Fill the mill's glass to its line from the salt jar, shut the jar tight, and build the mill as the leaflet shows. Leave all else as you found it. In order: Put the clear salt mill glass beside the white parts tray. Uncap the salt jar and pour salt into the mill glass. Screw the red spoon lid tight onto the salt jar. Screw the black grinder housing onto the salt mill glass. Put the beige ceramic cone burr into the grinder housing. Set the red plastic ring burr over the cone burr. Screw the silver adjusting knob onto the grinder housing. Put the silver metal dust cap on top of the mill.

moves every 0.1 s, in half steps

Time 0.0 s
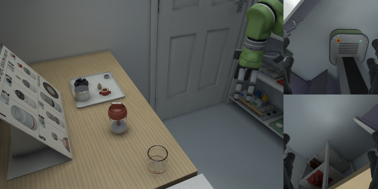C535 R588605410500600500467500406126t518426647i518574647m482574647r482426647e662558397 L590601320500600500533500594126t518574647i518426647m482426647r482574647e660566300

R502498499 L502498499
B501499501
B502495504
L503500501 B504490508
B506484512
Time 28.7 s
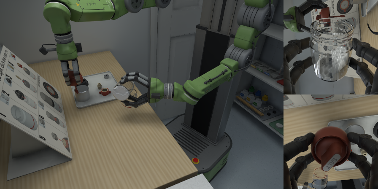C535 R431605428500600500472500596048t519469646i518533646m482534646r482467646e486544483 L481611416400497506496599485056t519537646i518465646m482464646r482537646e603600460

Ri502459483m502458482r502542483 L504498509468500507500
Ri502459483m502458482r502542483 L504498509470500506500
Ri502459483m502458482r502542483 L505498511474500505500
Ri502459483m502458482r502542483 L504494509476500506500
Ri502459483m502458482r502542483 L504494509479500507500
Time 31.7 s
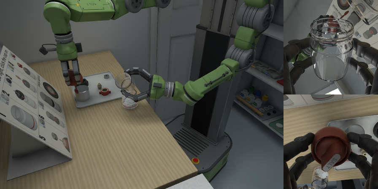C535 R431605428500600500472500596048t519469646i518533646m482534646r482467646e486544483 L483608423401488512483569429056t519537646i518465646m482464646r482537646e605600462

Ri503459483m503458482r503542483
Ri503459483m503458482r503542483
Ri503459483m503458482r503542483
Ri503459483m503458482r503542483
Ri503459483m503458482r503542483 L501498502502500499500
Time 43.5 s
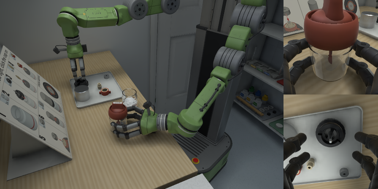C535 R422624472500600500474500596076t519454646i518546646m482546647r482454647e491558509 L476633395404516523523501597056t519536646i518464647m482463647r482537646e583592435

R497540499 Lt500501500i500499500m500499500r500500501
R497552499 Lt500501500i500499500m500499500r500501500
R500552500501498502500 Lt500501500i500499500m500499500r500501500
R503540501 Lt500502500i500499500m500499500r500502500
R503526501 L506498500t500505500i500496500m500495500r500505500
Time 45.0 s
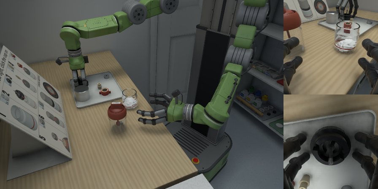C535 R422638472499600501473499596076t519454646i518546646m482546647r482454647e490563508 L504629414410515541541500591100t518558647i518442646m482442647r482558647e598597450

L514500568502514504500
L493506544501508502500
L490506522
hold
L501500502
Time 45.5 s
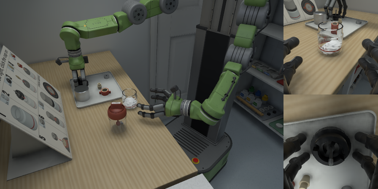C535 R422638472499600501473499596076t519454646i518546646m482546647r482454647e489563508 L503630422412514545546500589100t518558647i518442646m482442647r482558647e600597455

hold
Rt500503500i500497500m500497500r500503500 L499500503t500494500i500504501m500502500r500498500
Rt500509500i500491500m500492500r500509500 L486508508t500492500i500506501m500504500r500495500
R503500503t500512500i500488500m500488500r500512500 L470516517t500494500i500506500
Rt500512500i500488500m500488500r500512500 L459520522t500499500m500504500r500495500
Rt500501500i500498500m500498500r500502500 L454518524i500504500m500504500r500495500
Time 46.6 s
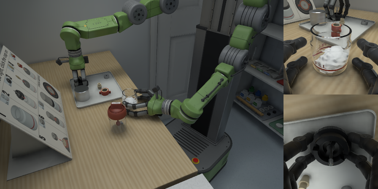C535 R422638472500600501473499596051t520467646i518534646m482534646r482467646e490564508 L486635431412514545546500589078t518549647i518454647m482451647r482546647e594597451

R511446495500498500500 Lt500497500i500505500m500504500r500495500
R536432483500488500500 Lt500497500i500505500m500504500r500495500
R564428467500476500500e540474496 Lt500497500i500505500m500505500r500495500e499502498
R585434453502468499500 Lt500496500i500505500m500505500r500495500
R593444448501462497500 Lt500495500i500501500m500505500r500495500
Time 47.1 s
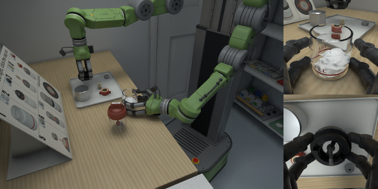C535 R433622466499600500459499591051t519467646i518534646m482534646r482467646e499559508 L485635431412514546546500589068t518544647i518460647m482458647r482539647e593597451

R599454445501456497500 Lt500495500i500499500m500505500r500500499
R600462445501452497500 Lt500495500m500505500r500501500
R600470445501450497500e546498491 Lt500495500m500500499
R602476444501450497500e541514489 Lt500499500m500499500e500502500
R606484442501450497500e538512488 Lt500489498i500517497m500518497r500482497
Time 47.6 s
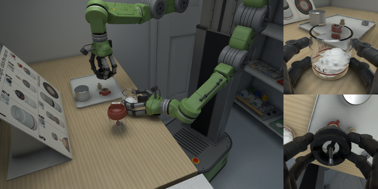C535 R459612451499600500425499566051t519467646i518534646m482534646r482467646e512558507 L485635431412514545546500589063t518539647i518459647m482459647r482540647e593598451

R606490442501452497500e536512487 Lt500477494i500535491m500535491r500465491e497494497
R600494445501458497500e532510484 Lt500467489i500546483m500547482r500455483
R596498449499464498500e528506484 Lt500467489i500546482m500547482r500454482
R574502460499476498500e521504487 Lt500467489r500454482
R550506475499486498500
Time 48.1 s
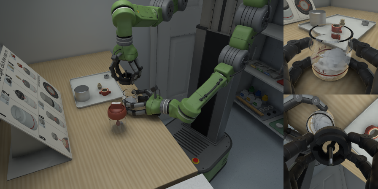C535 R483611437499600501407499536051t519467646i518534646m482534646r482467646e521560504 L485635431412514545546500589057t518536646i518463646m482462646r482537646e593597451

R525504487
hold
hold
hold
R499514498494484500500
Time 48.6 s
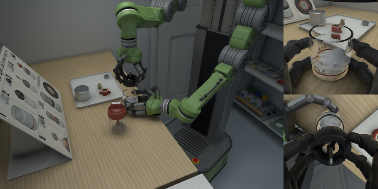C535 R486612435500600500406500534051t519467646i518534646m482534646r482467646e522561503 L485635431412514545546500589057t518536646i518463646m482462646r482537646e593597451

R497530493487468501500
R497538493484462503500
R497536493484464503500
R497528493490476502500i501458483m501459484r501542483
R500518494
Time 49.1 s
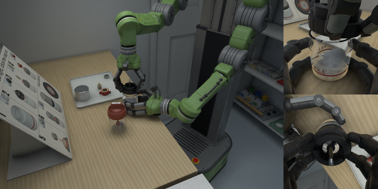C535 R485621433500599490400500506051t519467646i518534646m482534646r482467646e522566507 L485635431412514545546500589057t518536646i518463646m482462646r482537646e593597451

R501508493503498501500
R501504493509500501500
R500504496513500499500
R500504500513500499500
R501500502509500501500
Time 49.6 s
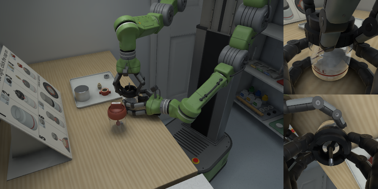C535 R485623431500600497400500505051t519467646i518534646m482534646r482467646e521565502 L485635431412514545546500589057t518536646i518463646m482462646r482537646e593597451

hold
hold
R501500502i501458483m501459484r501542483
R501500502i501458483m501459484r501542483
Rt499522494i501467490m501468490r501533489
Rt500508499i500488498m500488498r500512498
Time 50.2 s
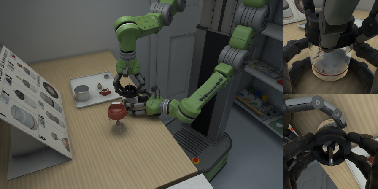C535 R485623431500600499400500505051t519467646i518534646m482534646r482467646e520564501 L485635431412514545546500589057t518536646i518463646m482462646r482537646e593597451

R501500502502500499500t500499500i500501500m500501500r500499500
Rt500499500i500501500m500501500r500499500
R501502502t500499500i500501500m500501500r500499500
Rt500498500i500501500m500501500r500499500
R501500502t500495500i500505500m500505500r500495500
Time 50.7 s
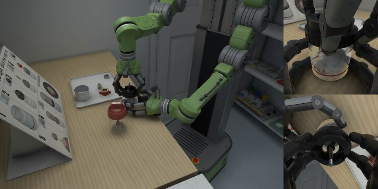C535 R485623432500600500400500505058t520463646i518537646m482537646r482463646e520564500 L485635431412514545546500589057t518536646i518463646m482462646r482537646e593597451

Rt499492500i500508500m500508500r500492500
Rm500506500
Rt499497500i500503500r500497500
Rt499504500i500496500m500497500r500504500
Rt500510500i500490500m500490500r500510500
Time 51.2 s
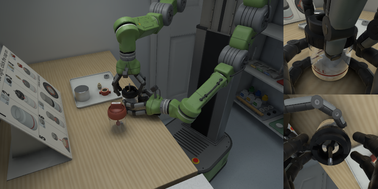C535 R485623431500600500400500505067t518459646i518542646m482542646r482459646e520564500 L485635431412514545546500589057t518536646i518463646m482462646r482537646e593597451

Rt500512500i500488500m500488500r500512500
Rt500501500i500498500m500498500r500502500
Rt500508499i500488498m500489498r500511498
Rt500520495i500471492m500472492r500528492
Rt500532490i500457484m500458484r500543483
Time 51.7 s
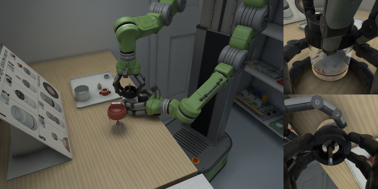C535 R485623431500600500400500505053t519465646i518534646m482533646r482466646e520564500 L485635431412514545546500589057t518536646i518463646m482462646r482537646e593597451

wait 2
Rt499529490
Rr500540484
hold
R501498502500504500500
R501498502501530502500
R501498502501556502500
R501496502500558500500
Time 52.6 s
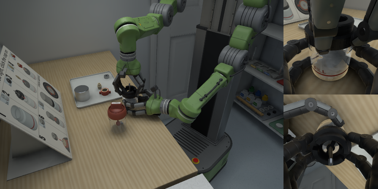C535 R485623431500600500403500525052t519466646i518534646m482533646r482467646e520565500 L485635431412514546546500589057t518536646i518463646m482462646r482537646e593597451

R501494502500546500500
R501492502498524501500
R501492502498508501500
hold
L503502501
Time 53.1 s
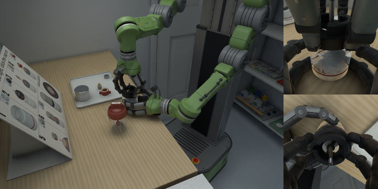C535 R485623432500600500411500545052t519466646i518534646m482533646r482467646e520566500 L485635431412514546546500589057t518536646i518463646m482462646r482537646e593597451

hold
R501496502500508500500
R501498502500544500500 L503502501500496500500
R501498502500584500500 L503500501500492500500
R501498502500604500500 L503500503500488500500
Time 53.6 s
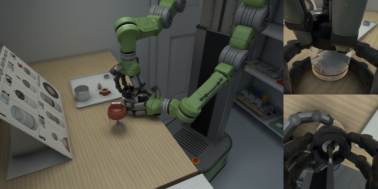C535 R485623431500600500429500570052t519466646i518534646m482533646r482467646e520568500 L485635431411514543544500590057t518536646i518463646m482462646r482537646e594597452

R501498502500608500500 L503500503500488500500
R501498502501608502500 L503500503501490502500
R501498502501608502500 L503500503501490502500
R499498503500608500500 L503500501500490500500
R499498503500610500500 L503500501500488500500
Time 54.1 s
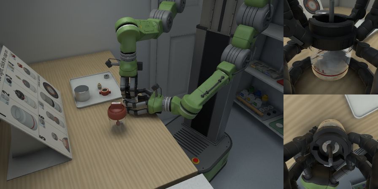C535 R485623431499600500519500598052t519466646i518534646m482533646r482467646e520572499 L485635431407514535535500594057t518536646i518463646m482462646r482537646e598598456

R499498503500610500500 L503500503500488500500
R501498502501608502500 L503500503501490502500
R502498504501608502500 L504500500501490502500
R499498503500608500500 L504500500500488500500
R499498503500608500500 L503500501500488500500
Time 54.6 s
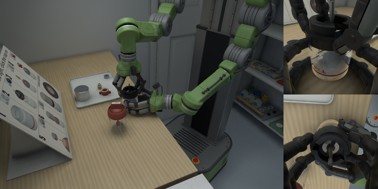C535 R485624431499600501593501537052t519466646i518534646m482533646r482467646e520576498 L485635431404514526526500596057t518536646i518463646m482462646r482537646e602598459

R500498504500608500500 L503500501501490502500
R500498504500608500500 L503500501501490502500
R500498504500608500500i501459484m501460485r501540484 L503500501500488500500
R500498504500610500500i501459484m501460485r501540484 L503500501500488500500
R500498504500608500500i501459484m501460485r501540484 L503500501503488501500
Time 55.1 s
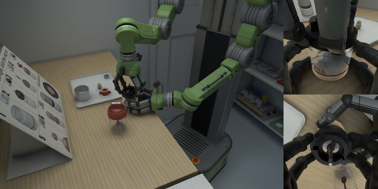C535 R485624431500600501582501443052t519466646i518534646m482533646r482467646e519580498 L485635431403514517517501598057t518536646i518463646m482462646r482537646e605598462

R502498504500608500500i501459484m501460485r501540484 L503500501503488501500
R502498504500608500500i501458484m501460484r501540484 L503500501500490500500
R502498504500608500500i501458484m501460484r501540484 L503500501500490500500
R502498504500608500500i501458484m501460484r501540484 L503500501501488502500
R502498504500610500500i501459484m501460484r501540484 L501500502503488501500
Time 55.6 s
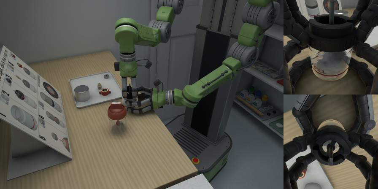C535 R485624431500600501497501400052t519467646i518534646m482533646r482467646e519583497 L486635431401514508508500600057t518536646i518463646m482462646r482537646e609598464

R502498504500608500500i502459484m502460484r502540484e497502499 L501500502500490500500
R502498504500608500500i502458483m502460484r502540484 L501500502500490500500
R502498504500606500500i502458484m502460485r502540484 L503500501500490500500
R502498504500586500500i502458484m502460485r502540484 L503500501500490500500
R502498504500564500500i502459484m502460484r502540484 L503500501500492500500
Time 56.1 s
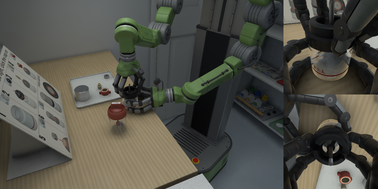C535 R485624431500600500419500442052t519466646i518534646m482533646r482467646e518585497 L485635431401514500500500600057t518536646i518463646m482462646r482537646e611598465

R501498502500556500500i502459484m502460484r502540484 L502500499501492502500
R501496502500552500500i502459484m502460484r502540484 L502500499
R501496502500536500500i502459484m502460484r502539484 L502500499502492499500
Ri502459484m502460484r502539484
Ri502459484m502460484r502539484 L504500498500492500500
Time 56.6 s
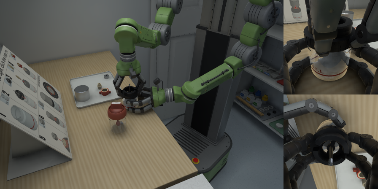C535 R485624431500600500405500470052t518466646i518534646m482534646r482467646e518586496 L485635432401514499499500600057t518535645i518461647m482461647r482535645e611598465

Ri502459484m502460484r502539484 L503500497
Ri502459484m502460484r502539484
Ri502459484m502460484r502539484
Ri502459484m502460484r502539484
Ri502459484m502460484r502539484
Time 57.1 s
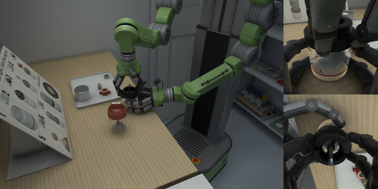C535 R485624431500600500405500469052t518466646i518534646m482534646r482467646e518586496 L485635432401514499500500600057t518535645i518461647m482461647r482535645e611598465

R501496502500506500500t500515497i501478495m501478495r501521495
R502494504500502500500t500501500i500499500m500499500r500501500
R502492504500502500500t500499500i500501500m500501500r500499500
Rt500499500i500501500m500501500r500499500
R501496502t500499500i500500499m500501500r500498500
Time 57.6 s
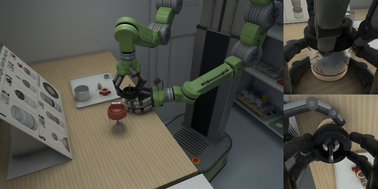C535 R485623431500600500405500468059t519463646i518538646m482536646r482466646e518586497 L486635431401514497497500600057t518535645i518461647m482461647r482535645e612598465

Rt500498500i500501500m500502500r500497500
R501490502t500492500i500506500m500508500r500491500
R501474502t500492500i500508500
R501460502t500495500i500505500
R503448501t500499500r500497500
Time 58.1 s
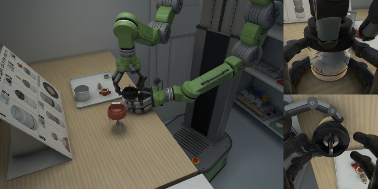C535 R485619432500600500405500470073t519455646i518545646m482543646r482458646e518583496 L486635431401514496496500600057t518535645i518461647m482461647r482535645e612598465

R503448501t500501500i500499500 L501500502
R501456502
R501472502
hold
hold
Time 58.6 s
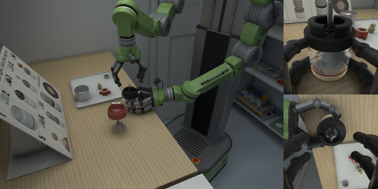C535 R485609432500600500405500470072t519456646i518544646m482544646r482456646e518575496 L486635431401514496496500600057t518535645i518461647m482461647r482535645e612598465

hold
R500498500
R492496508500498500500t500506500i500494500m500494500r500506500
R480490519500492500500t500511500i500488500m500489500r500511500
R459496537500482500500t500512500i500488500m500488500r500512500e490484522 Le500502500
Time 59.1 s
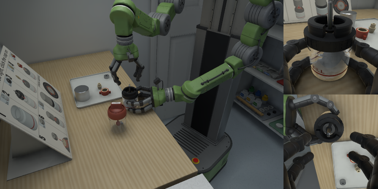C535 R482608434500600500406500466057t519464646i518536646m482537646r482463647e517574496 L486635431401514496496500600057t518535645i518461647m482461647r482535645e612598465

R436508553500472500500t500512500i500488500m500488500r500512500e484486529
R421520566501462502500t500511500i500488500m500488500r500512500e480492535 Le497500499
R415524571501454502500t500507499i500489498m500489498r500511498
R417526570500450500500t500501500i500499500m500499500r500501500
R417526570501450502500t500501500i500500501m500499500r500501500
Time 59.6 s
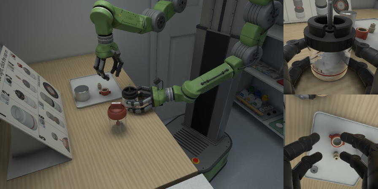C535 R461614451501600500426501433033t519475646i518524646m482524646r482476646e512572505 L486635431401514496496500600057t518535645i518461647m482461647r482535645e612598465

R418526567501452502500t500511497i500486496m500486496r500514496
R421524566501458502500t500501500i500499500m500499500r500501500
R433520557501468502500t500504499i500493498m500494498r500507498
R451514543501478502500t500495502i500506502m500506502r500494502
R470508526501488502500
